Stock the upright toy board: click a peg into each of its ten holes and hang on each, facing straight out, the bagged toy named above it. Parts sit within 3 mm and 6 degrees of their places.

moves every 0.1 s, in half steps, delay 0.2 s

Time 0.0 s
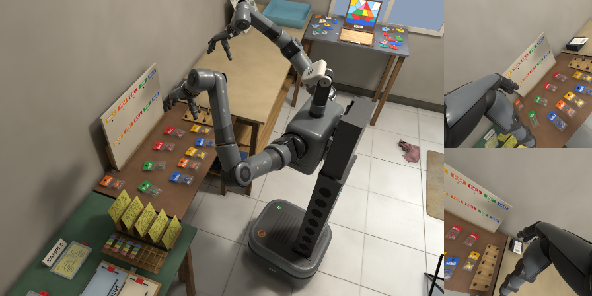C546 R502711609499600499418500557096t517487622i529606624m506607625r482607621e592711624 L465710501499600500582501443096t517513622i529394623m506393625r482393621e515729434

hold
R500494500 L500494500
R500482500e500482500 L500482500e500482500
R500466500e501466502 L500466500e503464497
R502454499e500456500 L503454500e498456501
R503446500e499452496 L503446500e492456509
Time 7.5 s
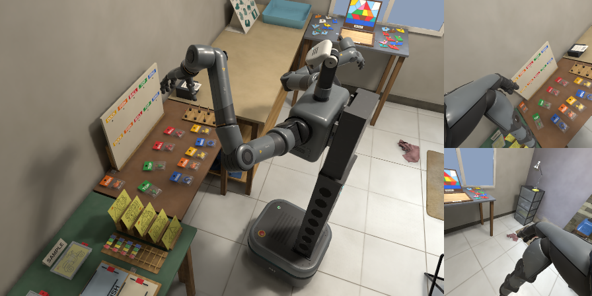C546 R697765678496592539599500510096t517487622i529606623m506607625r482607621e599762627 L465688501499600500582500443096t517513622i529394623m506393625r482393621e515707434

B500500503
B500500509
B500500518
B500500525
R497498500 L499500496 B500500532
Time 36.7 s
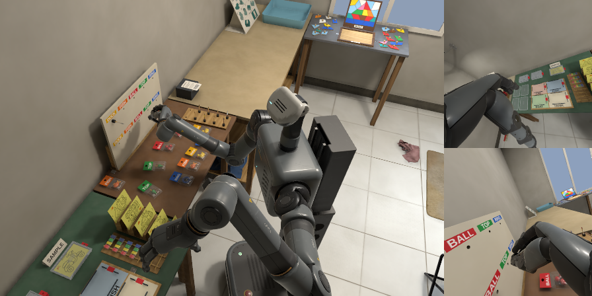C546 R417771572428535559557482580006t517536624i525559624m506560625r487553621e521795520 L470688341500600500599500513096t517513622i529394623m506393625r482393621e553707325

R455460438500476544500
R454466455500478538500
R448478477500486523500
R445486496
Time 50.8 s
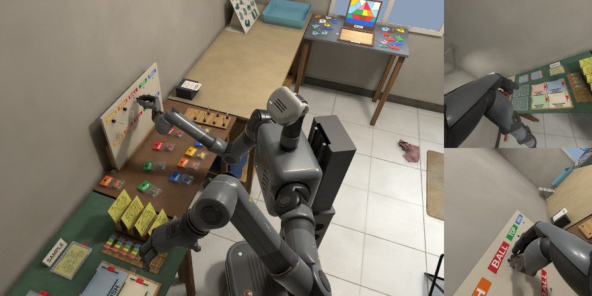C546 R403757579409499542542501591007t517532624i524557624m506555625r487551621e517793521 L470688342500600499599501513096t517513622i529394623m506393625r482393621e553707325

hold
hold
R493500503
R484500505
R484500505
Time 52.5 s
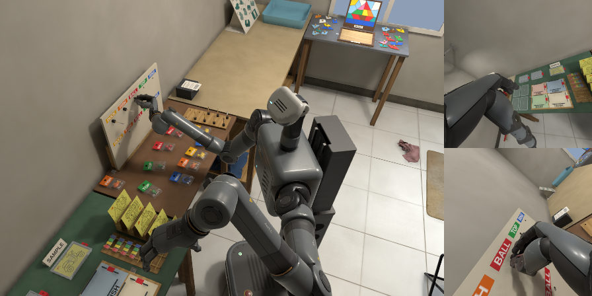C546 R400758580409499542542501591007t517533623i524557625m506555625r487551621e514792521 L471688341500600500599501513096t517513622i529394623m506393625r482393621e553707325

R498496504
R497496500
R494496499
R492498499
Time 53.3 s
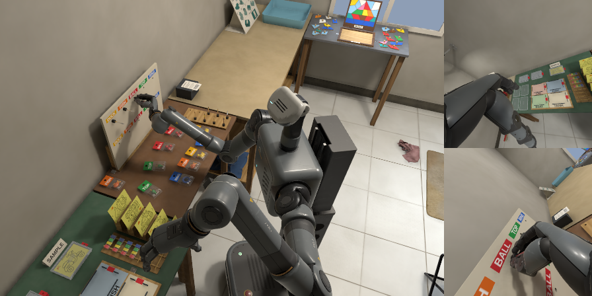C546 R400757581409500542542501591007t517533623i524557625m506555625r487551621e514791521 L471688341499600500599501513096t517513622i529394623m506393625r482393621e553707325

R483504504t502525490i499486494m500490495
R479502506t504531486i499482492m500488494
R478500508t504531486
R473502509
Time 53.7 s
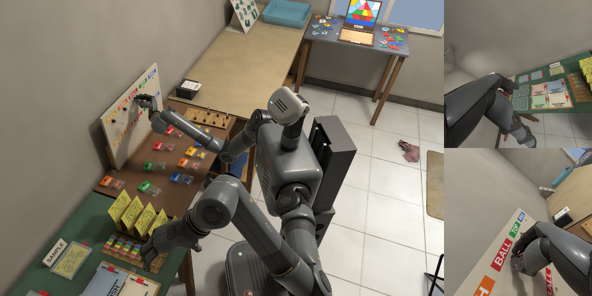C546 R399758581409500542542501591006t516534623i524557624m506555625r487551621e513791521 L471688341499600500599501513096t517513622i529394623m506393625r482393621e553707325

R469502510m500488495
hold
hold
hold
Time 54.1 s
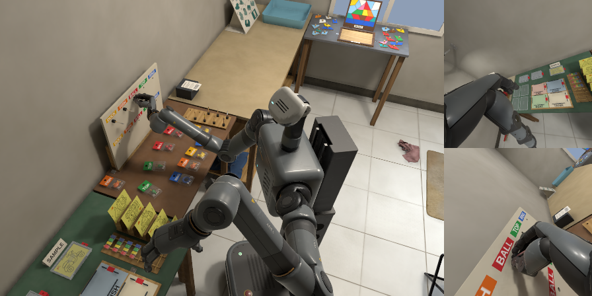C546 R398757581409500542542501591005t515535622i524557624m506556625r487551621e511790522 L471688341499600500599501513096t517513622i529394623m506393625r482393621e553707325

R485502504t504523491i499486494m500490496
R493502501t501508498i500495499m500497499
R494504499t500499500i500501500m500501500r500501500
R496502498t500499500i500501500r500502500
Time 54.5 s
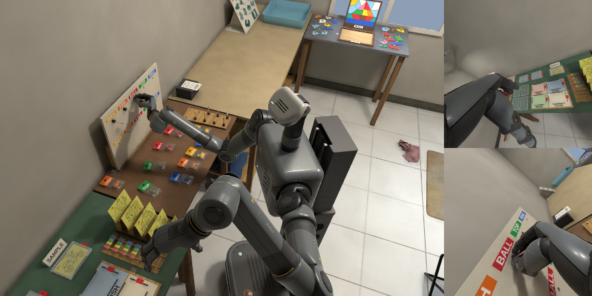C546 R398757581409500542542501591005t515535622i524557624m506557625r487551621e512790522 L471688341499600500599501513096t517513622i529394623m506393625r482393621e553707325

R496502498t500498500i500501500m500502500r500503500
R499502498t500498500i500501500m500502500r500503500
Rt500494500i500505499m500507499r499507500
R502502499t501488501i501512499m500514499r499515500
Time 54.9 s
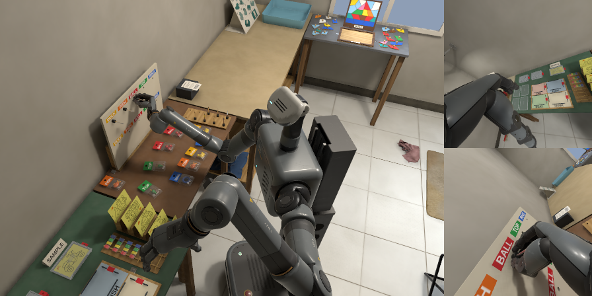C546 R398757581409500542542501591010t515533622i525560625m506559625r487553621e512791521 L471688341500600500599501513096t517513622i529394623m506393625r482393621e553707325

R509502498t501484501i502519499m500518499r498519500
R516500497t501488501i501515500m500513500
R534498491i501507500m500506500r499512500
R551500484
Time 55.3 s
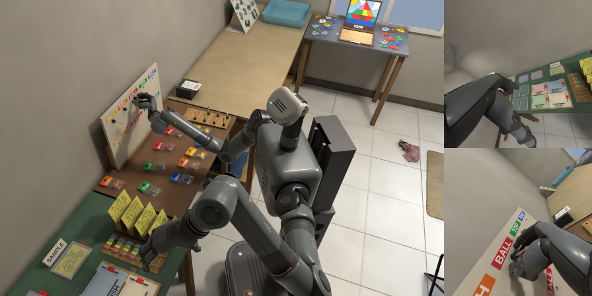C546 R399758581409500542542501591038t516520623i526575624m506575624r485569621e513791521 L470688341500600499599500513096t517513622i529394623m506393625r482393621e553707325

R569506483501504494500
R578512491499510486500e558522505 L500500500
R574526512497518471500e543512514 L500500500
R563536537497526458500
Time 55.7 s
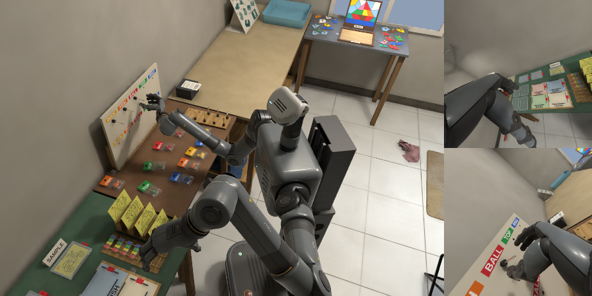C546 R411759578410503544544500590045t516516624i526578624m506578624r485577621e522796520 L470688341500600499599500513096t517513622i529394623m506393625r482393621e553707325

R556544550497530451500
R556546553494528451500
R557544554488526450500
R558544556483524450500
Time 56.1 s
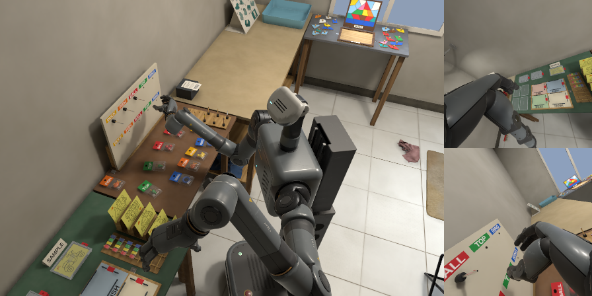C546 R426768586425530559558486581045t516516624i526578624m506578624r485578621e528797522 L470688342500600500599500513096t517513622i529394623m506393625r482393621e553707325

R558544559477520452500
R558546559472516453500
R557546557468512454500
R556546560465508456500e488482536
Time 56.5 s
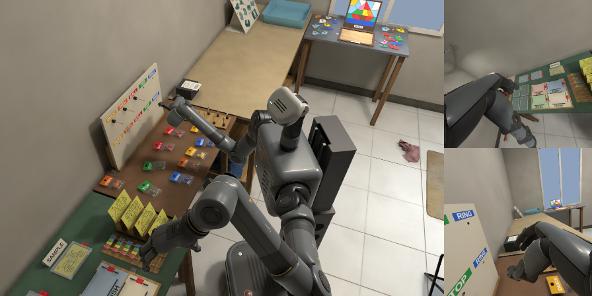C546 R440779598452562562563475574045t516516624i526578624m506578624r485578621e526796524 L470688341500600500599501513096t517513622i529394623m506393625r482393621e553707325

R557546562462504459500e490480542
R559546563459502461500e479480528
R559546563454498465500e461482506
R555546558453494471500e453478502 L500500500
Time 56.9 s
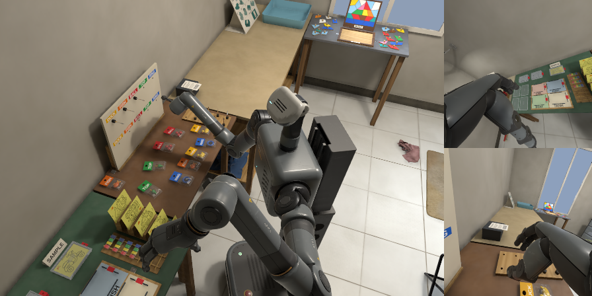C546 R453790611480588543558476578045t516516624i526578624m506578624r485578621e523792531 L470688341500600500599501513096t517513622i529394623m506393625r482393621e553707325

R547550552459492474500e465474518
R534548545465494479500
R514544530481496489500
R497540515495498497500
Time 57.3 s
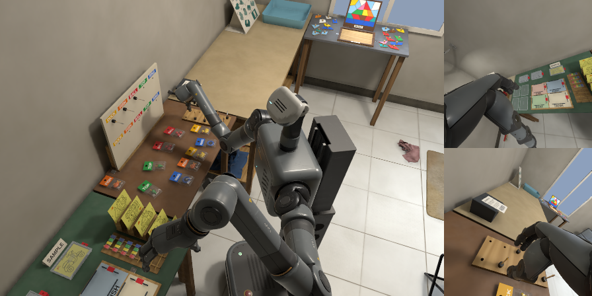C546 R465802622499599511551492586045t516516624i526578624m506578624r485578621e515788534 L470688341500600500599500513096t517513622i529394623m506393625r482393621e553707325

R494524505
hold
hold
hold
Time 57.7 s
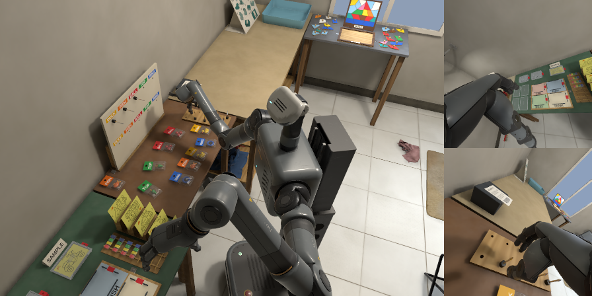C546 R465809625502600505550495587045t516516624i526578624m506578624r485578621e514785537 L470688342500600499599500513096t517513622i529394623m506393625r482393621e553707325

hold
hold
hold
hold
R500518500t500504500i500498500m500497500r500497500
